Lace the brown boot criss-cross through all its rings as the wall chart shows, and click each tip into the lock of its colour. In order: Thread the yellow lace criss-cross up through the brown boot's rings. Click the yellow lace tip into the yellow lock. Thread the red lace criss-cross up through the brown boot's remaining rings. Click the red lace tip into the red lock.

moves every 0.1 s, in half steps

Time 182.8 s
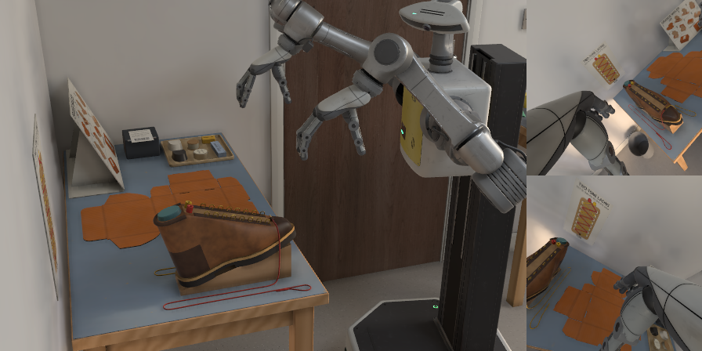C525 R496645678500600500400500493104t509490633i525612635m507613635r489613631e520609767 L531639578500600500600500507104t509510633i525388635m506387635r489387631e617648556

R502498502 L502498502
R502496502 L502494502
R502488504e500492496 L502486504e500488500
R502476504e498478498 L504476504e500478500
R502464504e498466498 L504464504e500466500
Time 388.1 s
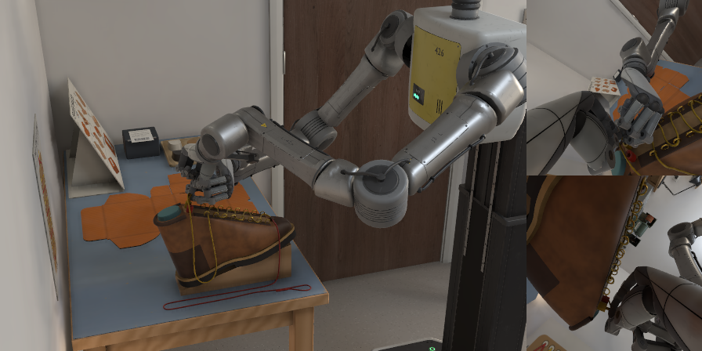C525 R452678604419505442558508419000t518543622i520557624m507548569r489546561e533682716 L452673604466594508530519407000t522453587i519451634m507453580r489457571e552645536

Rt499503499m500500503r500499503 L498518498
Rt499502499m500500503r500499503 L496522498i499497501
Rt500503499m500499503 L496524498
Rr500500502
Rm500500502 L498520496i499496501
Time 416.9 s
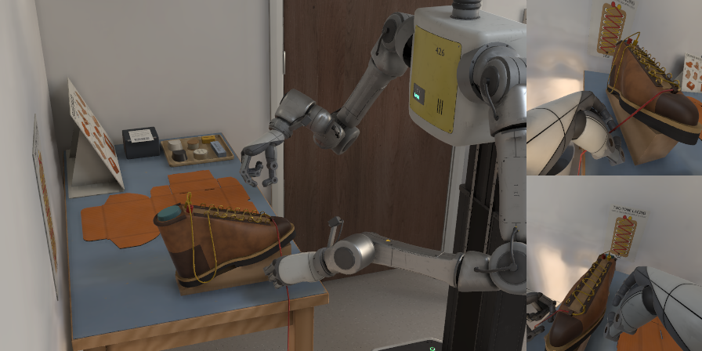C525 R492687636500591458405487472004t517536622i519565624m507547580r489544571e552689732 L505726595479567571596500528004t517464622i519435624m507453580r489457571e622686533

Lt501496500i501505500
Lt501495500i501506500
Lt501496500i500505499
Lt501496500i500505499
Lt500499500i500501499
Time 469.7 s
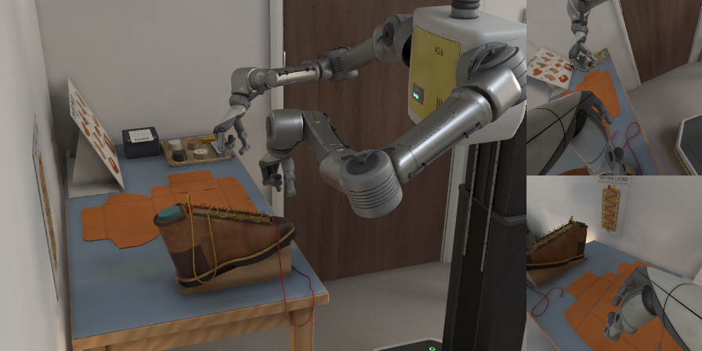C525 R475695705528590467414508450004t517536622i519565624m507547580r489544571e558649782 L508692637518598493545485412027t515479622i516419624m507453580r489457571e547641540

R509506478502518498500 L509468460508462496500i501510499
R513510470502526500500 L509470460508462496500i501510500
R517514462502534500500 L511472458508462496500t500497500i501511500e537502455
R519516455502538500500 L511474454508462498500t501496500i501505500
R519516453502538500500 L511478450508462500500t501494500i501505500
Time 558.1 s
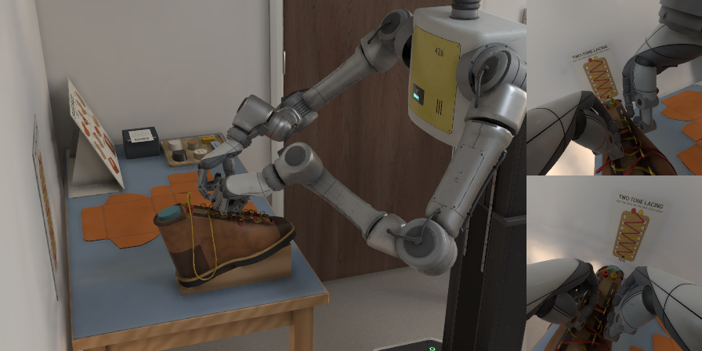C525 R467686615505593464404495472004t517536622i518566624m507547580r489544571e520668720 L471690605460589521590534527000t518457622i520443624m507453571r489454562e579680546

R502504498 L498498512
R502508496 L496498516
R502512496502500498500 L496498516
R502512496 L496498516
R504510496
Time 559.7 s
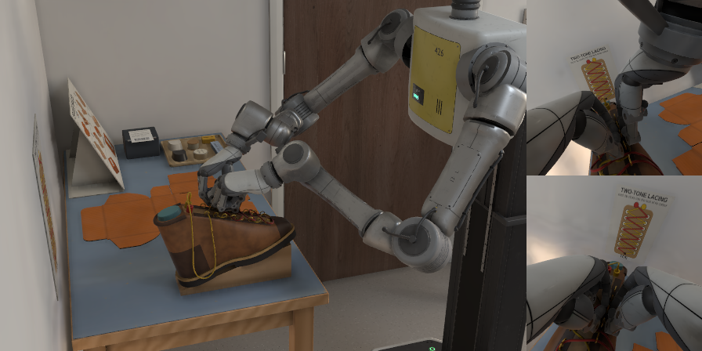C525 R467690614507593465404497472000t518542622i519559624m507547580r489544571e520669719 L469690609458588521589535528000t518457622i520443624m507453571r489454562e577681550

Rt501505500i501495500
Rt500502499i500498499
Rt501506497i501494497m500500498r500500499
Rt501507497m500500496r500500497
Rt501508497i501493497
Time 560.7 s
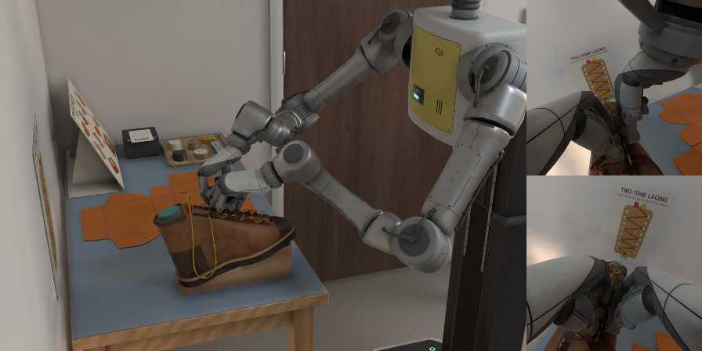C525 R467690614507593465404497472000t518544623i520557624m507548573r489544564e520669719 L469690609458588521589535528000t518461622i519438623m507453575r489456569e577681550

Rt501507497i500494497m500500497r500501497 Lm499500502
Rt501507497m500500497r500501498 Lm499500502r500500502
Rt501506497m500501498r500501499 Lm500500502
L504496500m500500502
R502498502504500504500 L510482494502500500500m500500502e498492488
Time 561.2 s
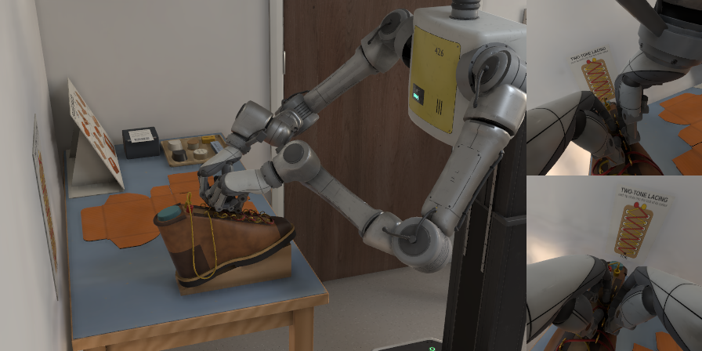C525 R467690614507593465404497472000t518543623i519557624m507548569r489545562e520669719 L469690609458588521589535528004t517464622i519435624m507453578r489456572e577681550

R502496506508502506500m500500501r500500501 L520468485502500498500m500500502e499486476
R500496514506502506500 L535462463508502490500m500500502e509480456
R497494522 L547464443514504482500e520472435
R495494528 L550468433517506478500
R495490534e495486530 L546472437515506478500
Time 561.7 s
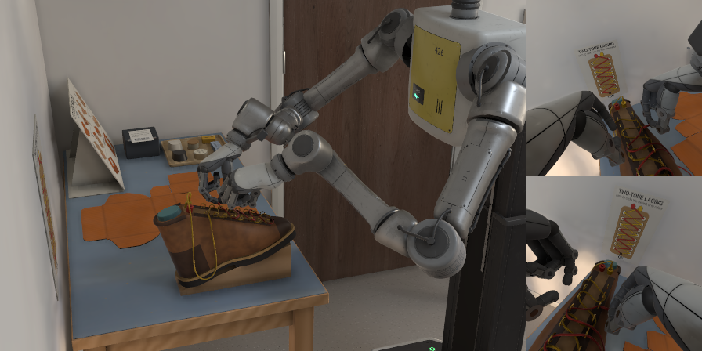C525 R466690619504595468404495473000t518543623i519557624m507548570r489546562e520668722 L479681597470590532593521529004t517464622i519435624m507453580r489456572e581676538

R493484544502500500500 L535478451514506484500
R489476554 L523484467508504488500
R486460564504500500500 L514490486
R484446572508502500500 L506496498
R482436578510502500500t501507497 L502498500500500500500
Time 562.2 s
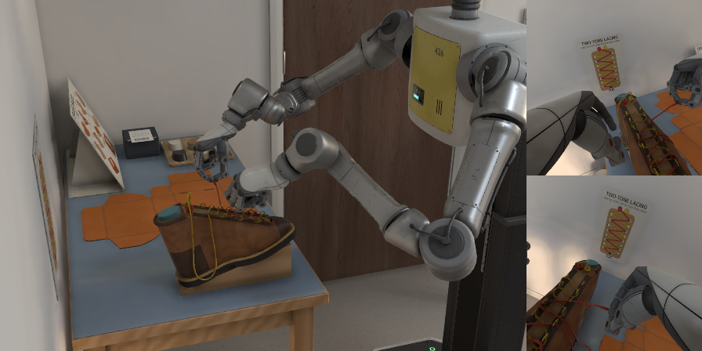C525 R462680635503596472404495474000t518543623i519557624m507548570r489546563e519661734 L484678591477590537595513528004t517464622i519435624m507453580r489456572e585672529

R480432581510500500500t501508497i501493497m500500499r500500499
R480430583510500502500t501509496i501492496r500501499 L502498500
R480430581510500502500t501510496i502492496m500500498r500501498e489434554
R482432580512500500500t501511495i502491495
R482430580510500500500t501512495i502490494
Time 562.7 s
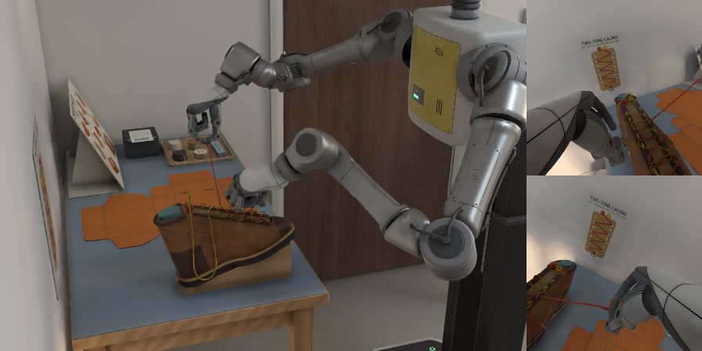C525 R457663657502598481404497473000t518543623i520557624m507548568r489546561e517646749 L484678591477590537595513528004t517464622i519435624m507453580r489456572e585672529

R480430583510502500500t501512495
R480430583510502500500t501511495i501491495
R480430581510500500500t501510496i501492496
R480432581510500502500t501507497i501495497
R482432580510502502500m499500501r500500501
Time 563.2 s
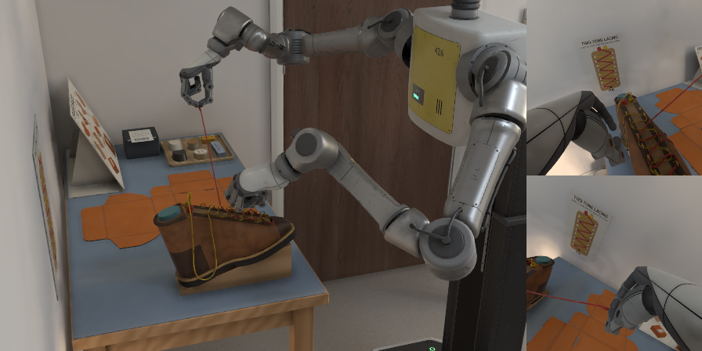C525 R452647677501599488404498474000t518543623i519557624m507548568r489546560e519630761 L484678591477590537595513528004t517464622i519435624m507453580r489456572e585672529

R482432580510502500500
R482432580510500500500i501495498m500500502r500499501
R482434576510500500500t501507497r500499501
R484444568508500500500t501508497i501494497
R487452556506500500500t501509496i501493496m500500499r500501499
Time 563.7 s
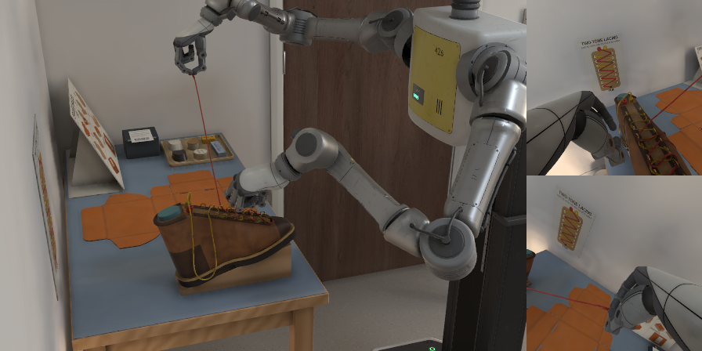C525 R446630700502600496403501474000t518543623i519557624m507548570r489546562e523616770 L484678591477590537595513528004t517464622i519435624m507453580r489456572e585672529

R491458548504502502500t501510496i501492496
R491464542t501509496m500501498
R491466542t501506497i501495497m500500499
R493468540502500500500m500500501r500499501
R493468542
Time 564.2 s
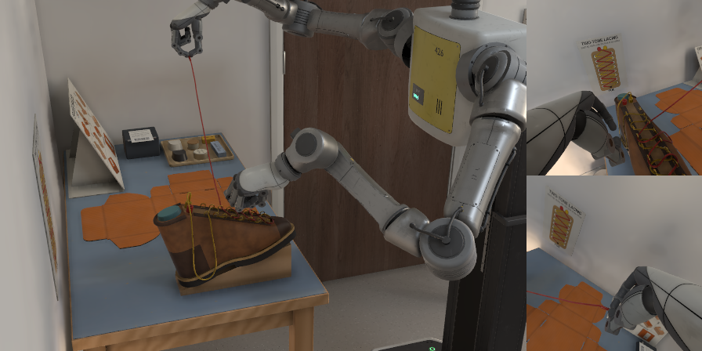C525 R443621710501600498403501475000t518543623i519557624m507548568r489546561e526609773 L484678591477590537595513528004t517464622i519435624m507453580r489456572e585672529

R493466542i501495498
R491466540
R493468540t501508497i501494497
R495472534t501507497
R497478526i501495498
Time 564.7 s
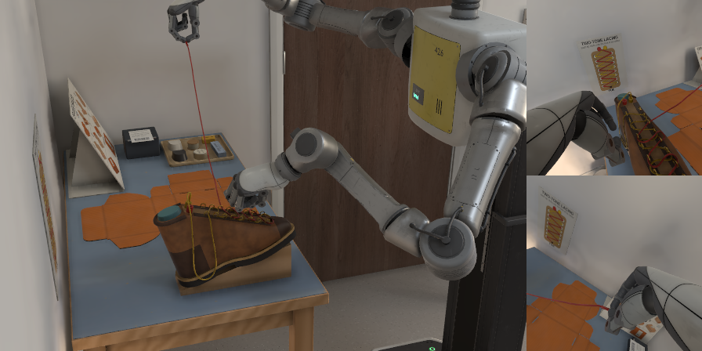C525 R440613722501600498403501475000t518543623i519557624m507548569r489546562e528605775 L484678591477590537595513528004t517464622i519435624m507453580r489456572e585672529

R498486514
Rm500500501
Rr500500501
hold
hold
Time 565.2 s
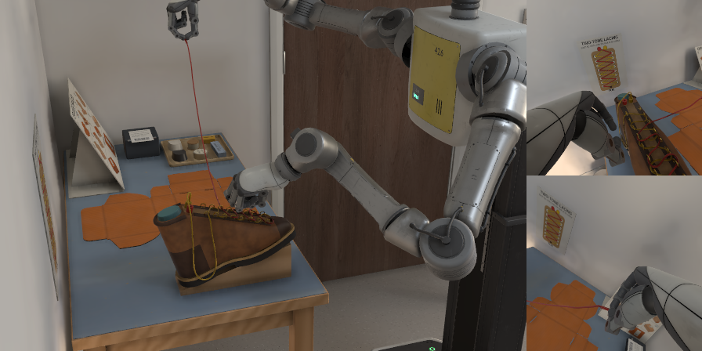C525 R440612723501600499403501475000t518543623i520557624m507548570r489546562e528604775 L484678591477590537595513528004t517464622i519435624m507453580r489456572e585672529

hold
hold
R506496498
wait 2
R504498498
hold
R504500494 L500498502
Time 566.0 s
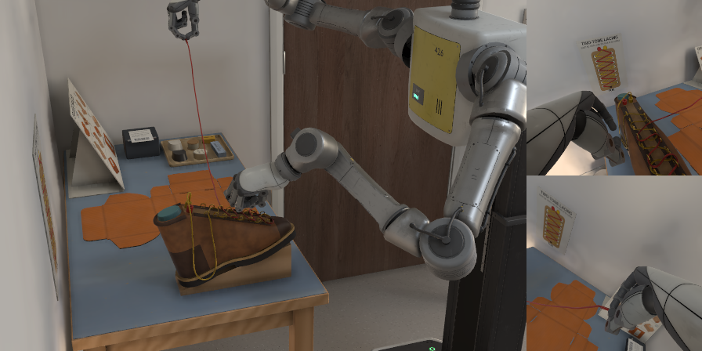C525 R440612723501600499403501475000t518543623i520557624m507548570r489546563e528604775 L484678591477590537595513528004t517464622i519435624m507453580r489456572e585672529

R507510480498500500500 L492498512498500504500
R511522464498500498500 L483498528496500510500
R515538444496500496500 L471498547492498514500
R516548426494500494500 L464496559490498518500
R520556413494500492500 L456496569489498522500e458516561
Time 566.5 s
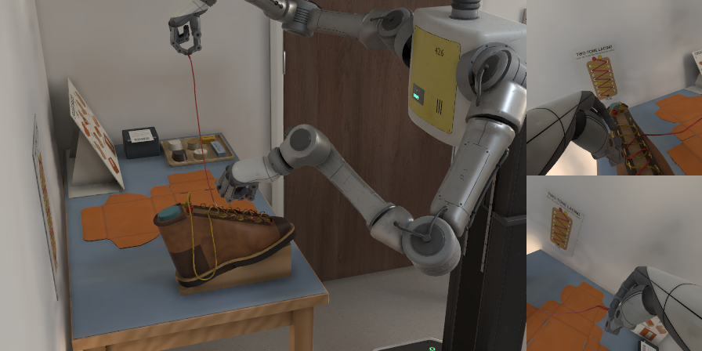C525 R443622710504600495403503475000t518543623i520557624m507548570r489546563e526609773 L476678602467589531593525527004t517464622i519435624m507453580r489456572e579675538

R522560409494500494500t502508497i501494497m500500499r500500499 L452496571489498524500
R524560407494500494500t502509496i501493496 L458496565489498522500
R524560407492500494500t501510496i501492496m500500498r500501498 L467496555490500518500
R524558407492500494500t502511495i502491495 L477496539494500514500
R522560407494500492500t502512495i502490495 L487498524496500510500
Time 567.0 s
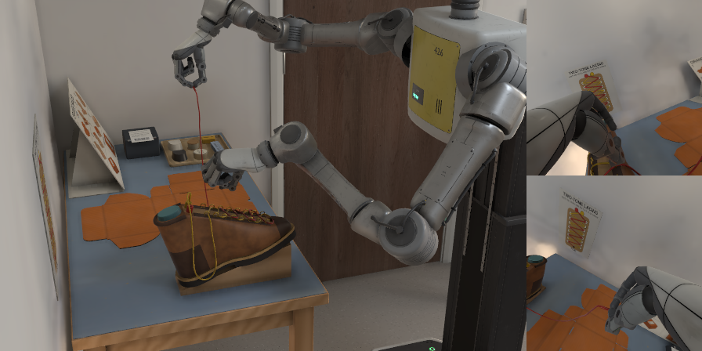C525 R448638686510599489403507475000t518544623i520557624m507548568r489547561e518620764 L465677616453585523588541525004t517464622i519435624m507453580r489456572e571678552

R522560407494500492500 L494498512
R522560407494500494500
R522560409494500494500t502512494
R524560409492500494500
R524562409492500494500t502511495i501491495e480544440
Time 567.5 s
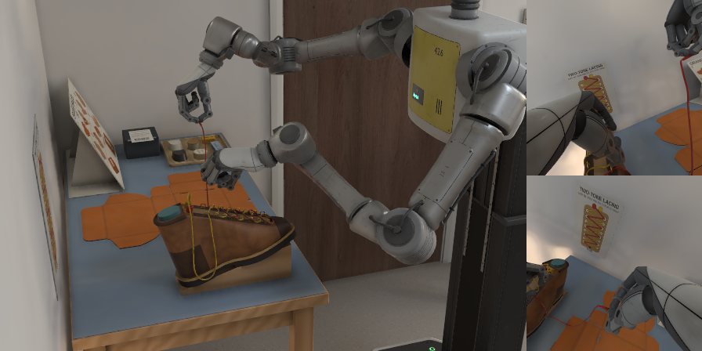C525 R453655661517597483404512475000t518544623i520557624m507548568r489547561e512633750 L465677617452585523587543525004t517464622i519435624m507453580r489456572e570678554

R522562409494500494500t502510495i501492495
R522560409494500494500t502511495i501491495
R522562407494500494500t502512494
R522562409494500494500i502490495
R522560411492500494500
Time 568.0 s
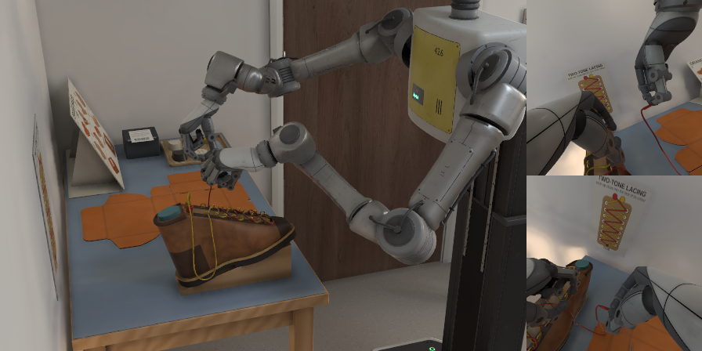C525 R458670639522595479405517474000t518543623i519557624m507548568r489547561e509645734 L465677617452585523587543525004t517464622i519435624m507453580r489456572e570678554

R520554419494500496500
R518546432494502496500
R513532450
R509522468498500498500
R506508484498500500500t502509496i501493496
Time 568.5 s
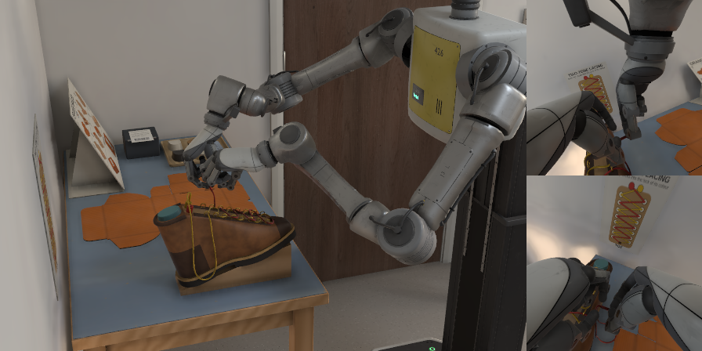C525 R461681623526593475406520473000t518544623i520557624m507548568r489547561e509653721 L465677617452585523587543525004t517464622i519435624m507453580r489456572e570678554

Rt502507497i501496498
Rm500500501r500499501
Rm500500502
hold
hold
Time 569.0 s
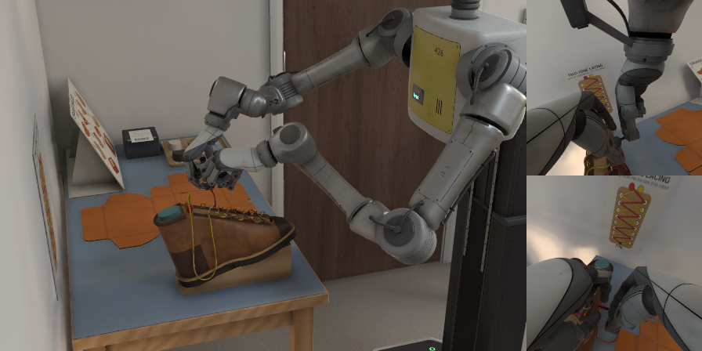C525 R461681623526593475405519474000t518544623i520557624m507548570r489546561e509653721 L465677617452585523587543525004t517464622i519435624m507453580r489456572e570678554

R502498502
hold
hold
R502498500 L502500500
L500508502502498500500
